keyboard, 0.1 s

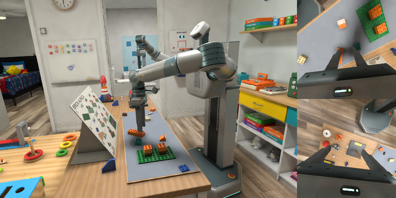R -68 174 1625, 0 100 0, 34 0 -94, 128. L -56 384 849, 0 100 0, -22 0 -98, 49. Base. Camera 1224, -1 27 96, 100 5 0

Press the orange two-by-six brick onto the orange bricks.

L> a7 f5 w11 e3
